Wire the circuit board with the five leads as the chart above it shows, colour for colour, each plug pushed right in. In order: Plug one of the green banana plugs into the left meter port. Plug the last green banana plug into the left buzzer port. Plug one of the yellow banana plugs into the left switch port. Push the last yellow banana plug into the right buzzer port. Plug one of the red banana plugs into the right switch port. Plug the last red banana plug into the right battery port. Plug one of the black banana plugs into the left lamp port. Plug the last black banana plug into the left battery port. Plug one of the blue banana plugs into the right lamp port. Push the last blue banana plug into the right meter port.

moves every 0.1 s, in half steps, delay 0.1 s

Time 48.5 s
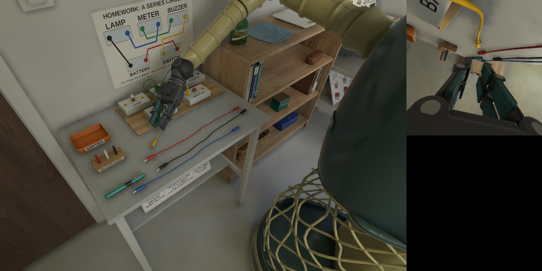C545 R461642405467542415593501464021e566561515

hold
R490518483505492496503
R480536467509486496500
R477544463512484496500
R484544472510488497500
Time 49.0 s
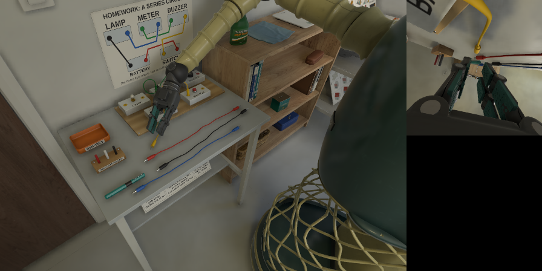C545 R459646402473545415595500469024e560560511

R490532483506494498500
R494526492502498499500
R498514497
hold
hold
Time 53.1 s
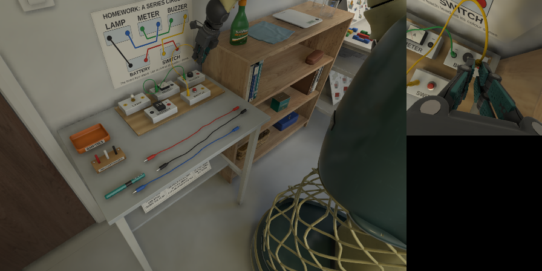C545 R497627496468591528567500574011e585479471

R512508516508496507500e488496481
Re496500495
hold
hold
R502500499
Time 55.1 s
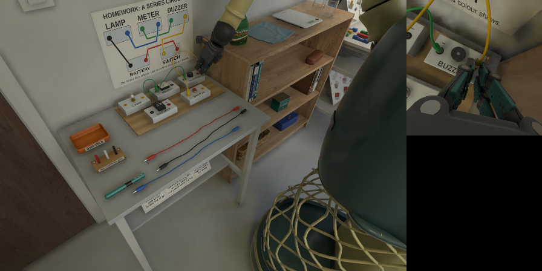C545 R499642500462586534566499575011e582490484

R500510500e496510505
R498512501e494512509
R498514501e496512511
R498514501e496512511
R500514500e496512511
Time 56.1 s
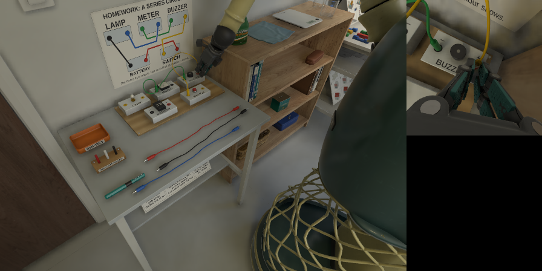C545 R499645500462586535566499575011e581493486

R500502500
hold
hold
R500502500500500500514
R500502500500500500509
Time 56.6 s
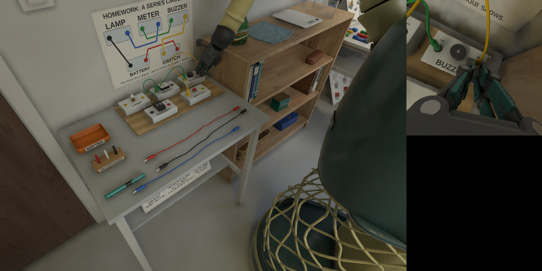C545 R499645500462586534566499575011e581493486

hold
R501502502
hold
R501502502496500495500
R501500502489500488500e464474439
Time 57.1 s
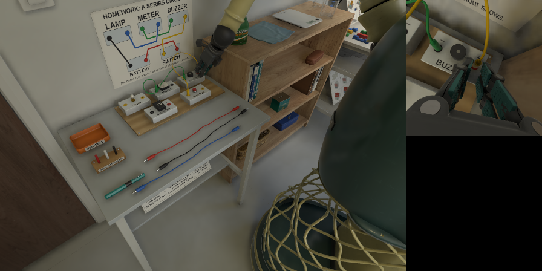C545 R499645500462586534566499576019e581493486

R502496499486500485500e458472429
R502494499490500487500e470482447
R497494502491500492500e485492474
R492496503491500492500e513508520
R495496504493500490500e542522569
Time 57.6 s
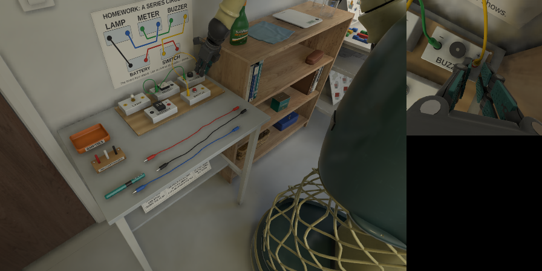C545 R499645500471592525566500575020e573488473

R500496503489500488500e555532589
R501496504486500485500
R498496501488498487500
hold
hold
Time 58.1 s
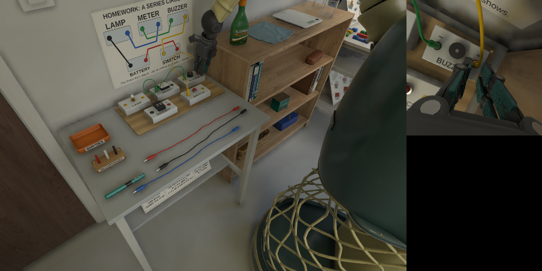C545 R498644501482597515565500576020e585496493

R500498497
hold
hold
hold
R501498502
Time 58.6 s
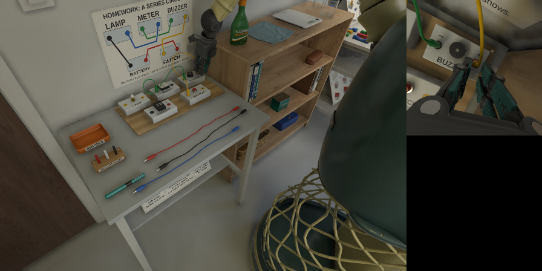C545 R498644501483597515565500576020e586496494

hold
hold
hold
R499500498500500500480
hold
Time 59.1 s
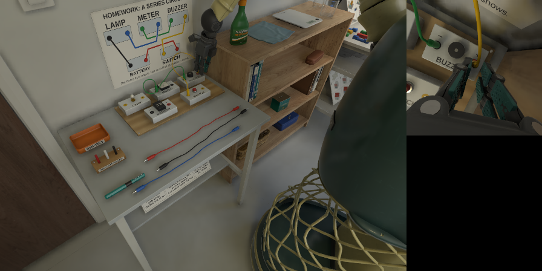C545 R499644501483597515565500576020e586496494

hold
hold
hold
R501504502
R501510502
R501514502
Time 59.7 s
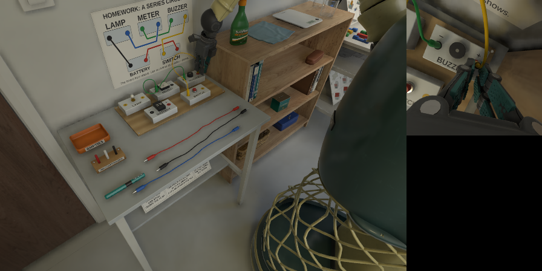C545 R498644501482597514565501576011e586497494

R501518502
R501522502
R501526502
R502524503
R501500502499500498500
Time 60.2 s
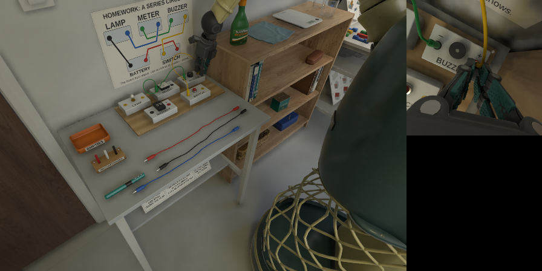C545 R498645501481597515565501576011e584496493

hold
hold
R501502502
hold
hold
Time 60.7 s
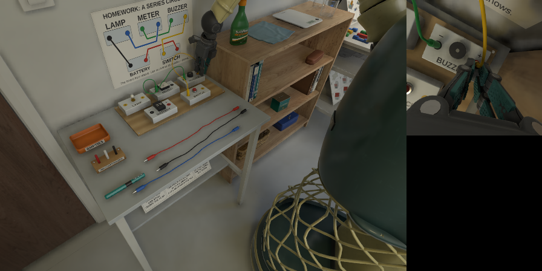C545 R498645501481597514564501576011e585497493

R500500500500500500500
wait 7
R500500500500500500516
hold
hold
hold
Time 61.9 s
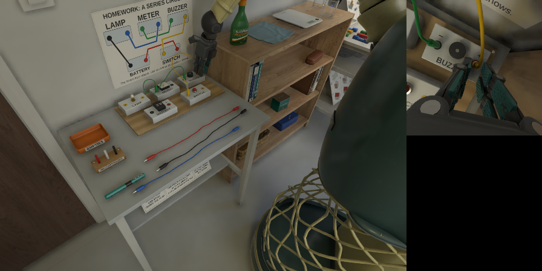C545 R498645501481597514564501577027e585497493

R500496497
R510478493500502497500
R522452486
R532428476e558456491
R535414471e573452490
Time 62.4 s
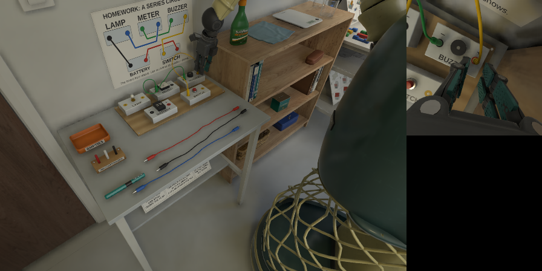C545 R500641499482597514565500576027e588493492

R537410467498498497500e581456494
R538412461495494494500e584468502
R536434458492486486500e572496526
R532464453485474476500e545528546
R525488453481468469500e513542550
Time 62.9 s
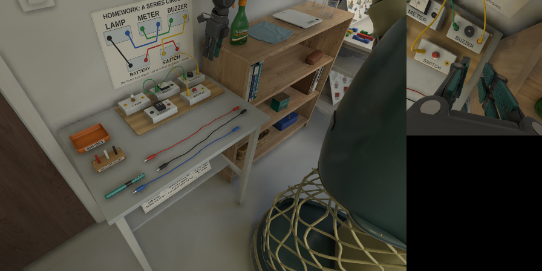C545 R511619490486598511561500579027e609484492

R522498453482466466500
R521500449485464466500
R520502450486464465500
R520504450488464464500
R517506450489464463500e431522492
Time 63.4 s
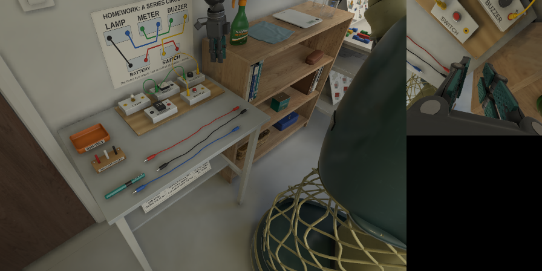C545 R517617477514599496533499594027e605492500

R515508451494464462500e421520482
R514514452495464461500
R512520453498464461500
R512526453499464463500
R510532457502464463500
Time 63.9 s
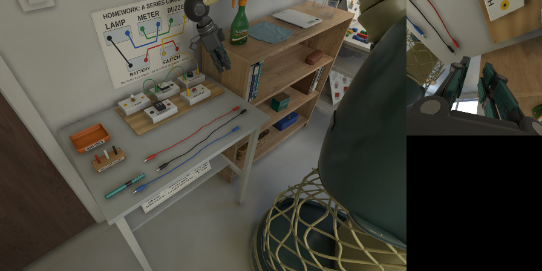C545 R521620464548588502500498600027e584497493

R510538460505466464500e399534446
R508542461508466464500e398538439
R508542461511464464500e400540431
R509542458515464466500e401542422
R510544457516466468500e403544415
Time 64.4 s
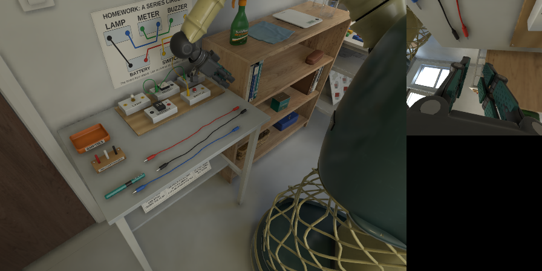C545 R524629454571566526467499594027e557506477

R510544460516466468500e409548411
R510542460515466471500e418550412
R509534466516474478500e436544426
R506524475514480485500
R504516489507488492500
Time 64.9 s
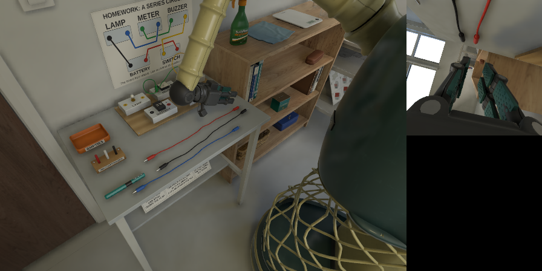C545 R526640443573540556440499580027e535518455

R502506496
hold
hold
R516518508499500498496
R530538517
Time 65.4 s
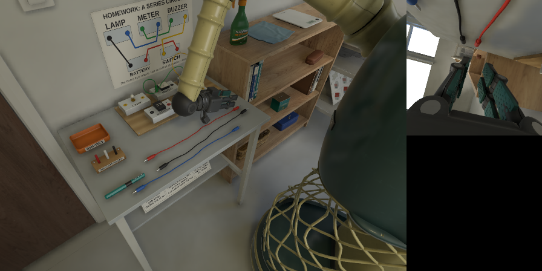C545 R526642442571535561436499577027e531521451

R532546519497500500500
R525540513e495526519
R518532507
R509522506
R503512500
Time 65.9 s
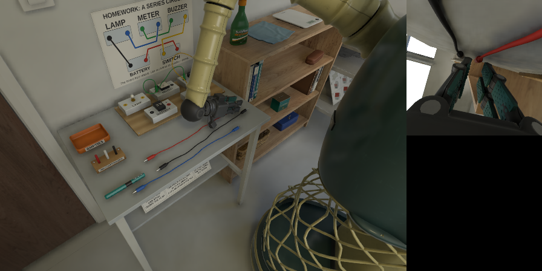C545 R533652446572535560436500577023e530527454

R502504499
hold
hold
R500498500
R500494500
R499494498497502500500
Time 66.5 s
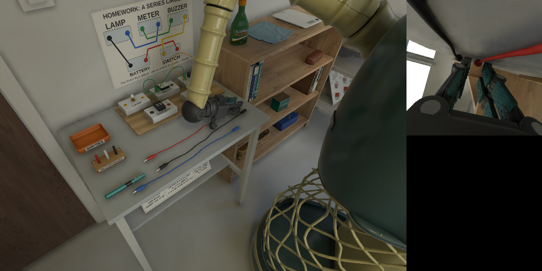C545 R533653446572535560436500577023e529528454

R497498500
R497504500
R500506500
hold
hold
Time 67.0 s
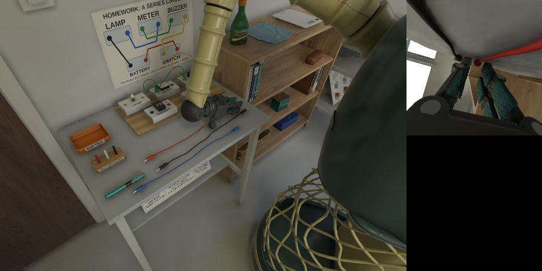C545 R533653446572536559436501577023e529528455

R500502500500500500477
hold
hold
hold
hold
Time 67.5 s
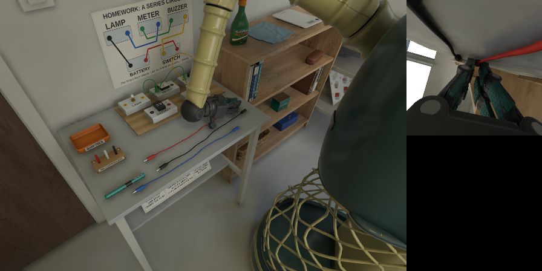C545 R533654446572536559436500577011e529528454

hold
R498486501497502502500
R495458504495502506500e530460523
R487436510491506512500e548442537
R479430519488516517500e563436553
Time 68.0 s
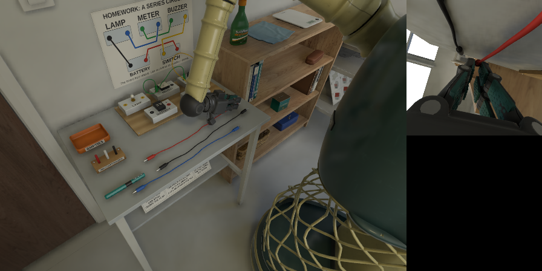C545 R532648446571540558437501578011e532524456

R471436527484526522500e573444570
R467446533482534526500
R468450534485538529500
R468452534486538531500
R470454533487538532500
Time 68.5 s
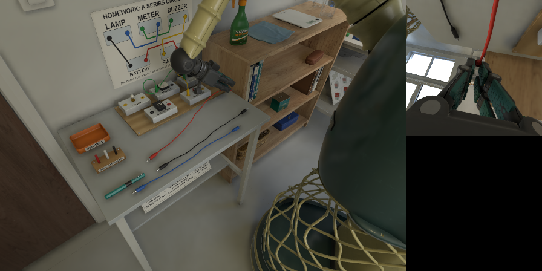C545 R524632454571563530461500592011e552509474

R471454532491538534500e591472567
R475456529494538535500e592474561
R478456527494538535500
R478462524497538535500
R480470523501538537500
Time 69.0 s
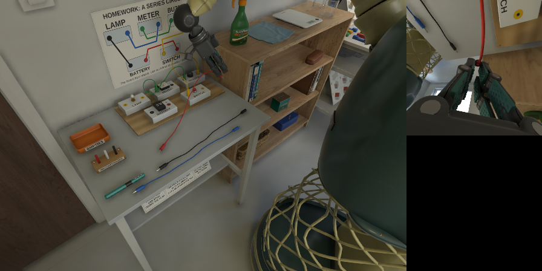C545 R517621462552585502495501600011e576501491

R480480520503538538500
R483490518505538536500
R485498514507538535500e562478513
R486504511509538536500e552474503
R486508508514536535500e537462482
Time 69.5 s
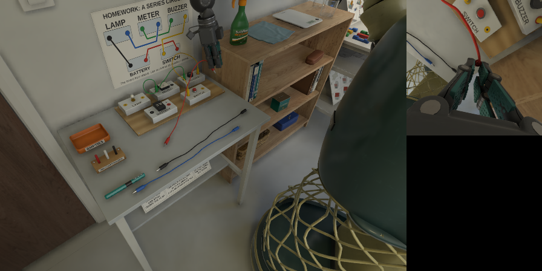C545 R513618467519598493531501595011e595494497

R485510504517536535500e521452459
R484512502520536533500e502442433
R483514500521536531500
R480516500523536530500e457432380
R479516499525536526500e442444374
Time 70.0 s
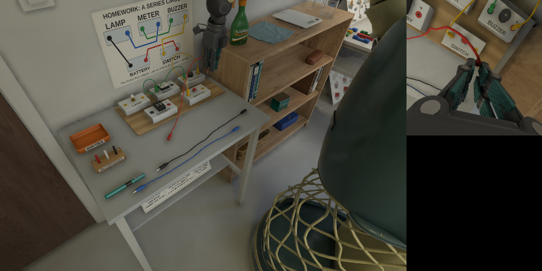C545 R508622469488599508561500579011e598481484

R482514496521530521500e436456370
R488512497518522517500e438466369
R493508498513514510500e453478398
Re475490447
hold
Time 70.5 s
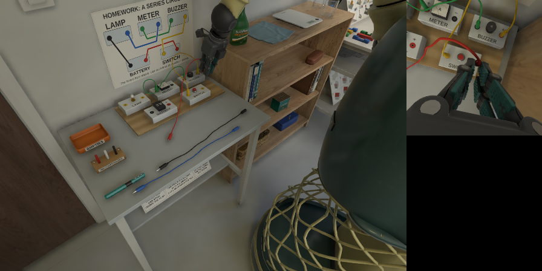C545 R504624468477593528577500564011e584471452

hold
hold
hold
R499498498
R499500498
